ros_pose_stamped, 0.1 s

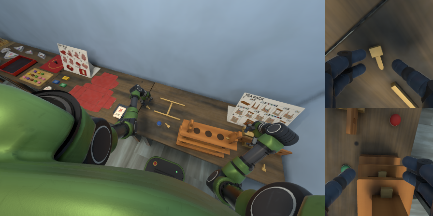R 455 -424 1040, -5 -14 -99, -98 -20 8, 66, tips 0 -42 145, 12 40 146, -12 41 146. L 601 362 831, 0 4 -100, 70 -71 -3, 36, tips 0 27 145, 12 -26 147, -12 -26 147. Base. Camera 98 23 1720, 48 17 -86, 33 -94 0
right_pose: {position: {x: 0.4548, y: -0.4236, z: 1.0405}, orientation: {x: 0.774, y: -0.628, z: 0.024, w: 0.068}}
right_gripper: {position: 0.0656}
right_thumb: {thumb_x: 0.0000, thumb_y: -0.0420, thumb_z: 0.1452}
right_index: {index_x: 0.0115, index_y: 0.0404, index_z: 0.1463}
right_middle: {middle_x: -0.0115, middle_y: 0.0411, middle_z: 0.1463}
left_pose: {position: {x: 0.6010, y: 0.3617, z: 0.8309}, orientation: {x: -0.926, y: -0.378, z: -0.006, w: 0.017}}
left_gripper: {position: 0.0357}
left_thumb: {thumb_x: 0.0000, thumb_y: 0.0270, thumb_z: 0.1454}
left_index: {index_x: 0.0115, index_y: -0.0258, index_z: 0.1467}
left_middle: {middle_x: -0.0115, middle_y: -0.0257, middle_z: 0.1468}
base: {forward: 0.0000, left: 0.0000, turn_left: 0.000}

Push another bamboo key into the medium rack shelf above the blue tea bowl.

right_pose: {position: {x: 0.4548, y: -0.4237, z: 1.0404}, orientation: {x: 0.774, y: -0.629, z: 0.024, w: 0.068}}
right_gripper: {position: 0.0661}
right_thumb: {thumb_x: 0.0000, thumb_y: -0.0417, thumb_z: 0.1451}
right_index: {index_x: 0.0115, index_y: 0.0407, index_z: 0.1463}
right_middle: {middle_x: -0.0115, middle_y: 0.0417, middle_z: 0.1465}
left_pose: {position: {x: 0.5963, y: 0.3682, z: 0.8300}, orientation: {x: -0.915, y: -0.404, z: 0.007, w: 0.009}}
left_gripper: {position: 0.0358}
left_thumb: {thumb_x: 0.0000, thumb_y: 0.0273, thumb_z: 0.1455}
left_index: {index_x: 0.0115, index_y: -0.0248, index_z: 0.1459}
left_middle: {middle_x: -0.0115, middle_y: -0.0256, middle_z: 0.1469}
base: {forward: 0.0001, left: 0.0002, turn_left: 0.000}
